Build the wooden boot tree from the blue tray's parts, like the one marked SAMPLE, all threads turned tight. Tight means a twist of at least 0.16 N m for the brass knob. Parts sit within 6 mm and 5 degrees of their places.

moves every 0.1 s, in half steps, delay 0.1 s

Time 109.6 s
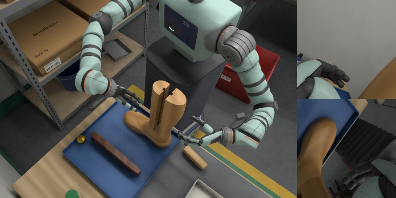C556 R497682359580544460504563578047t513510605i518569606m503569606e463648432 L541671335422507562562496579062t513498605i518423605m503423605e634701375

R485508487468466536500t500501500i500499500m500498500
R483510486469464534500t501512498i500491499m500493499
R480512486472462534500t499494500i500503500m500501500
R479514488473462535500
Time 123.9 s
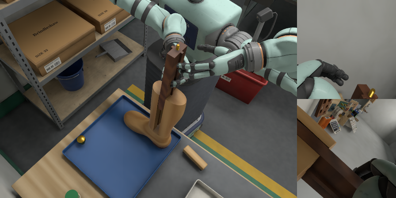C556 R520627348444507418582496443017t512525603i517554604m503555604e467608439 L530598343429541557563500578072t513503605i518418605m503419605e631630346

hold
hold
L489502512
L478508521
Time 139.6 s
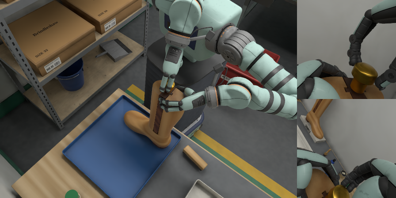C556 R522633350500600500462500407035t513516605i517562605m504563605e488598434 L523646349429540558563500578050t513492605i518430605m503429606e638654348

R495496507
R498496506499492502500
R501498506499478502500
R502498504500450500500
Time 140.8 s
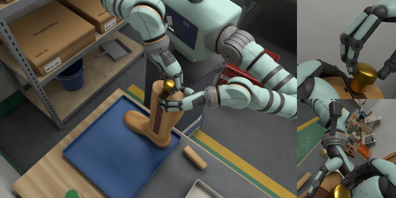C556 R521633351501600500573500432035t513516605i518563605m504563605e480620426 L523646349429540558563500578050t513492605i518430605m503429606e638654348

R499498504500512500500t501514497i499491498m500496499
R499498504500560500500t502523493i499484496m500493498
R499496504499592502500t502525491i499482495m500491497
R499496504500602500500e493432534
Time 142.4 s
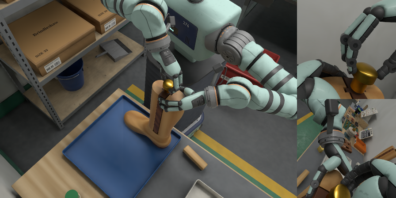C556 R521633351500600500571500430031t513520604i519563605m503563605e479619427 L522646349429541558563500578050t513492605i518430605m504429606e638654348

R499498504500510500500m500501500
R497496505500558500500t500506499i499497499m500499499
R497496505500592500500t501517496i499490498m500495499
R499498504500604500500t503526491i499483495m500491497
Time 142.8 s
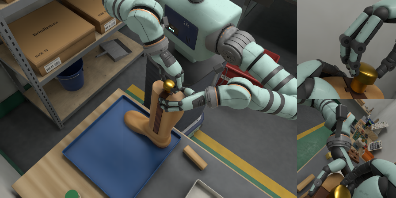C556 R521633351500600501557500418028t512521604i518562605m503562605e475615430 L522646349429540558563500577050t513491605i518430605m504429606e638654348

R502498504500604500500
R502496501499604502500t503523492m501491498
R500496500497590501500t502515496i499489498m501495499
Rt500504499i500498500m500499500
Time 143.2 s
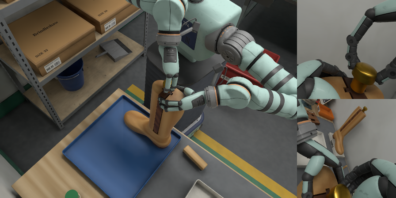C556 R522633351500600500483500402025t513523604i518561605m503560605e484600434 L522646349429540558563500577050t513491605i518429605m504429606e638654348

R497496505500492500500t499500500i500501500m499501500
R495498504500442500500t499499500i500502500m499502500
R497498505501408498500t499499500i500502500m500502500
R498498503501396498500
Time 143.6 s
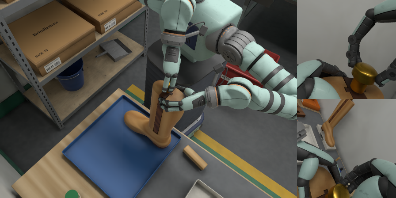C556 R522633351500600500500501400030t513520604i518563605m503562605e477607433 L523646349429540558563500578050t513492605i518430605m504429606e638653348

R501498503498394499500
R502496504498394499500m500499500
R502498504498410499500i499496500m501497500
Ri499495500m501498500
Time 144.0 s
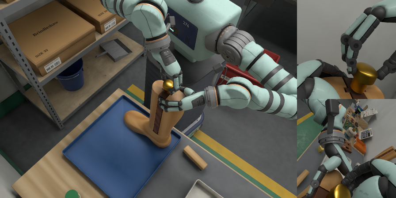C556 R521633351500600500571500430031t513520604i518564605m503563605e479620427 L522646349429541558563500578050t513492605i518430605m504429606e638654348

R499498504500510500500i500495500m500501500
R497496505502560501500t501508498i500496499m500498499e474476521
R498496503500592500500t502518495i500490497m500494498
R499498504498604499500t502524492i499484496m500491498
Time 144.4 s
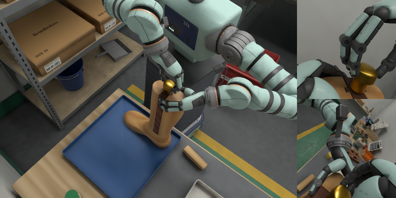C556 R521633351500600501557501418028t513522604i518561605m503562605e475615430 L522646349429540558563500577050t513491605i518430605m504429606e638653348

R502498504500604500500i499485496
R502496501500604500500t502521493
R500496500497590501500t501514496i499490498m500495499
Rt500504500i500498500m500499500
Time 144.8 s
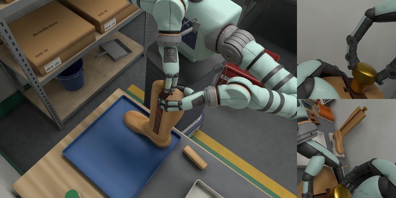C556 R522633351500600500483500402025t513523604i518561605m503560605e484600434 L522646349429540558563500577050t513491605i518429605m504429606e638653348

R495496504500490500500t500499500i500501500m500501500
R494498505501440498500i500502500m500502500
R497498505500408500500t499499500i500502500m500503500
R498498503500396500500t499500500m500502500
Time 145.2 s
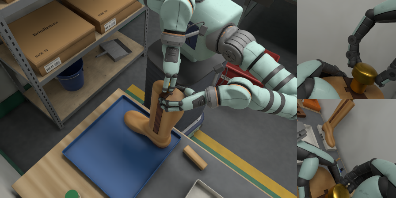C556 R521633351500600501501501400030t513521604i519563605m503562605e477607433 L523646349429540558563500578050t513492605i518430605m504429606e638653348

R501498503500396500500
R503498502499396497500m500499500
R502498504499410497500i499496500m501496500
Rt500507499i499495499m501498500
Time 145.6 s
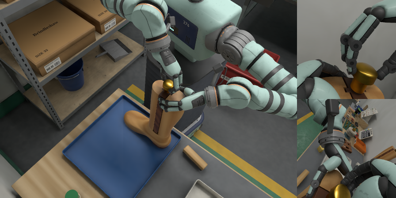C556 R521633351500600500571500430031t513520604i519564605m503563605e479619427 L523646349429540558563500578050t513491605i518430605m504429606e638653348

R499498504499510502500t501518495i499488497m501495498
R499496504499560502500t503526490i499483495m500492497
R499496504500592500500t503523492i499486497e473452532
R499496504500602500500t503521493m500492498
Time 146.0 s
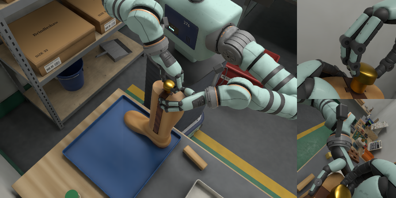C556 R521634351500600500557500418026t512523604i518561605m503561605e475614431 L522646349429540558563500578050t513491605i518429605m504429606e638653348

R501496503500604500500t502519494i499487497m500493498
R502496501500604500500t502517495i499488498m500494499
R499496502498590499500t501511497i500493498m500496499
Rt500503500i500498500m500499500
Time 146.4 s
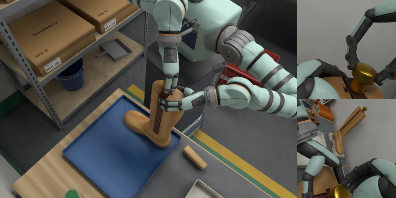C556 R522634351500600500483501402026t513523604i518561605m503561605e484599435 L522646349429540558563500577050t513491605i518429605m504429606e638653348

R498496503500492500500t499500500i500501500m500501500
R495496504500442500500t499499500i499502500m500502500
R497498505500408500500t499499499i499502500m500503500
R498498503500396500500i500502500
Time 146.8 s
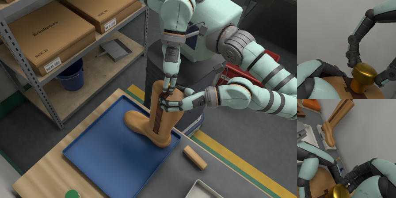C556 R521633351500600500500500400030t513520605i518564605m503562605e477606434 L523646349429540558563500578050t513492605i518430605m504429606e638653348

R501498503500394500500m500501500
R503498502501394498500t500499500m500499500
R502498504499408497500t500496500i500499500
R502498504498448499500i500498500
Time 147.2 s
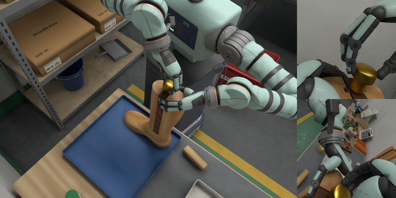C556 R521633351500600501572500430032t513520604i518565605m503563605e480619427 L522646349429541558563500578050t513491605i518430605m504429606e638654348

R499498504
hold
hold
Rm501500500
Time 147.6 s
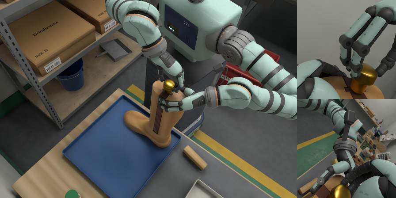C556 R521633351500600500581500441034t513516604i518563605m503563605e481619426 L523646349429541558563500578050t513491605i518430605m504429606e638653348

R501498503500502500500t500503501i499496500m501497501
R503498502500508500500t500503500i499497499m500499500
R503498502500526500500t501513498i499491498m500496499
R501498503500562500500t502522493i500486496m500493497
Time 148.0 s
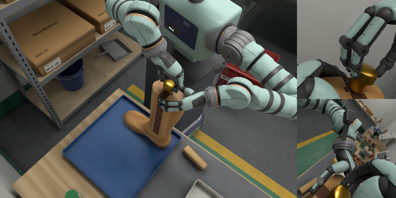C556 R522633351500600500577500437030t513519604i518561605m503562605e479619427 L523646349429540558563500578050t513491605i518430605m504429606e638653348

R501496503500590500500t502522493i500486496e473456532
R501496503500600500500t502522493i499485496m500493498
R502496504500604500500
R501496503498604499500t502522493i499483496m500491498
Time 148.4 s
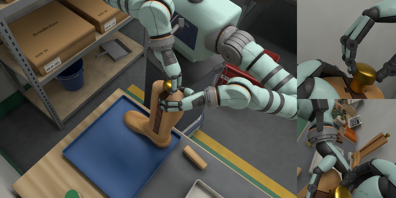C556 R522634351500600501521501402026t513522604i518559605m503560604e478606433 L522646349429541558563500578050t513491605i518429605m504429606e638654348

R501496503498590499500t502515496i499489498m500495499
R499496502t500504499i500498499m500499499
R498496503499490502500t500499500i500501500m500501500
R497498505500440500500t500499500i500502500m500502500
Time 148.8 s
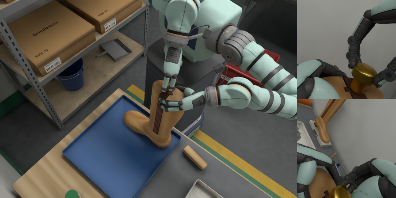C556 R522634350500600500473500404027t513520604i518560605m503560604e484600435 L523646349429540558563500577050t513491605i518429605m504429606e638653348

R497498505501408498500t499499500i500502500m500502500
R498498503501396498500
R501496503498396499500
R503496502498396499500i500499500
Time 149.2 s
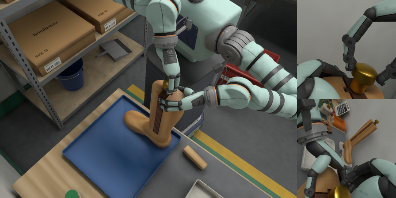C556 R521634351500600501540501408031t513519604i519562605m503562605e476614430 L522646349429541558563500578050t513491605i518430605m504429606e638654348

R502498504498410499500t500499500i499497500m501497500
R501500503t500504499i499498500m501500500
R499498504500510500500t501514497i499493499m501497500
R498496506502560501500t502524493i499487497m500494499e472476522
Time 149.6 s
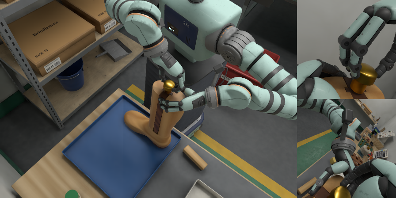C556 R522634350500600500578500437029t513519604i518561605m504561605e479619427 L523646349429540558563500578050t513491605i518430605m504429606e638654348

R499496504500592500500t503528490i499483495m500491498 Lt503462489
R501498503500602500500t503525491m500492497
R501498503500604500500t503524492m500492498
R502498501500604500500t502520494i500487497m500493498
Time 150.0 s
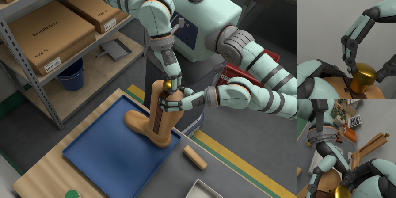C556 R522634351500600501521501402025t513522604i517560605m503560605e478606433 L522646349429541558563500577050t513491605i518429605m504429606e638654348

R500496500497590501500t501513497i500492498m500496499
R499496502497544501500t500503499i500498500m500499500
R498496503500492500500t500500499i499501500m500501500
R497498505501442498500t500499500i499502500m500502500e456536496
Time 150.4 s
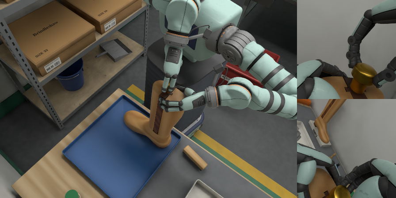C556 R522634350500600500473500404027t513520604i518560605m503560605e485600434 L523646349429540558563500577050t513491605i518429605m504429606e638653348

R497498505501408498500t499499500i500502500m500503500
R499498504500394500500
R501496503498394499500i500501500m500501500
R502498501498394499500m500499500
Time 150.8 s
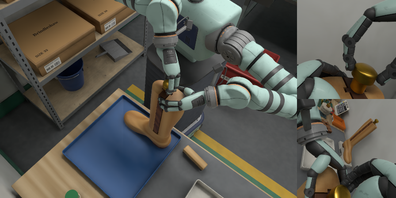C556 R522634351499600501530501405031t513519604i518562605m503563605e476610432 L522646349429541558563500578050t513491605i518430605m504429606e638653348

R501498503499410497500t500501500i500496500m500497500
Rt500504500i500497500m500499500
R501498506500510500500t501514497i500492498m500497499
R501496506499558502500t502523493i500487496m500494498
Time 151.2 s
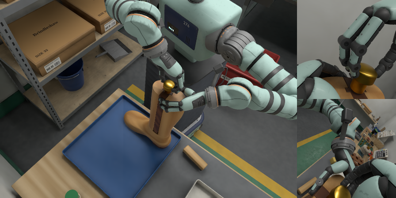C556 R522634350501600500579500438030t513519604i518561605m503561605e480619426 L523646349429540558563500578050t513491605i518430605m504429606e638654348

R499496504499592502500t502523492i500486496
R499496504500602500500t503524492i499485496m501492498
R502496504498604499500t503522492m501493498e528422527
R502496501498604499500t503520494i499487497
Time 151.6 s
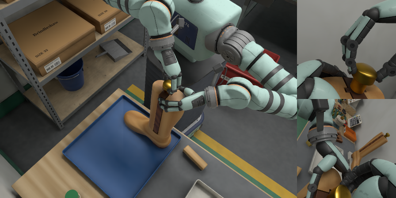C556 R522634351500600501521501402025t512522604i518560605m503560604e478605434 L522646349429541558563500577050t513491605i518429605m504429606e638654348

R500496500498588499500t502513496i499491498m500496499
R499496502t500503500i500498500m500499500
R498496503500492500500t499500500i500501500m500501500
R497496505500442500500t499499500i500502500m500502500
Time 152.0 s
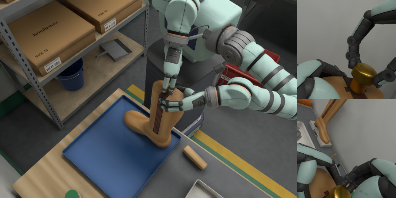C556 R522634350500600500474500403028t513520604i519560605m503560605e485599435 L523646349429540558563500577050t513491605i518429605m504429606e638654348

R497498505500408500500t499499500i500502500m500503500
R498498503500396500500
R501498503501394498500m500501500
R503498502501394498500t500500499i500499500m500499500
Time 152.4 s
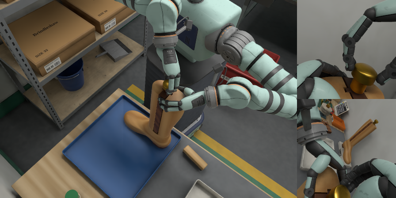C556 R521634351499600500540501408032t512519605i519562605m503563605e476614430 L522646349429541558563500578050t513491605i518430605m504429606e638654348

R502498504498410499500t500501500i499497501m500497501
Rt501500500i499496500m500496500
R499498504498510499500t501502500i499499500m501500500
R499496504500560500500t501514497i499493498m500497499
